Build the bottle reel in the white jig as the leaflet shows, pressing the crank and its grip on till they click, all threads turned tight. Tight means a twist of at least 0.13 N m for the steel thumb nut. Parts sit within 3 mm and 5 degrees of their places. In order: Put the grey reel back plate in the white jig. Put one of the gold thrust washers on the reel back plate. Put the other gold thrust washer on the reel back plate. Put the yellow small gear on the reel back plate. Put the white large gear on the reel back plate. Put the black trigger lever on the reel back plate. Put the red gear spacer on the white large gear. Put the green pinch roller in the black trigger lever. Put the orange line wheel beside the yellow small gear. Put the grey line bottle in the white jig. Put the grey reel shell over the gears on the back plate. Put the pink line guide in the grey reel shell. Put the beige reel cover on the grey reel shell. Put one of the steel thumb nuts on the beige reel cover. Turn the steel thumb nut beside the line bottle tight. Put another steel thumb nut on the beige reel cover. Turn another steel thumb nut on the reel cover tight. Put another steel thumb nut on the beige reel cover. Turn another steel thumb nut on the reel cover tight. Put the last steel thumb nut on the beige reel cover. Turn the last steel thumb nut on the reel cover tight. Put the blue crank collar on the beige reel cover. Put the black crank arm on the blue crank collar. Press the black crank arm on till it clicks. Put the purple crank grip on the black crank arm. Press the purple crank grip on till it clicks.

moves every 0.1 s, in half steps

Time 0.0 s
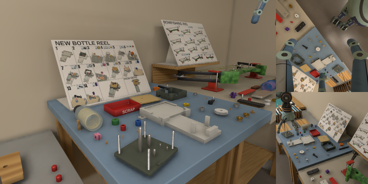C515 R606486387500600499452499412142t500418647i571541647m429541647e640408309

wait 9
R498498499t500501500i499500500m501500500
R485482490t500512500i490494500m510494500
R467472482500502500500
R439500466t500511499i491495499m509495499
R413536455500504500500t500503501i496498501m504498501
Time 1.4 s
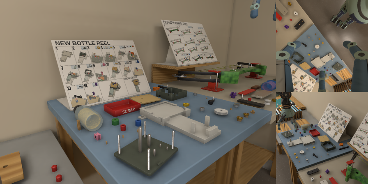C515 R599483383501600499451500413124t500430647i561535647m439535647e640408308

R400552449t500517502i476486502m524486502
R398552448499504502500t500499500i498499500m502499500
R399554446499504502500t500498498
R399554446499504502500t500493498
R397554445499504502500t500499499
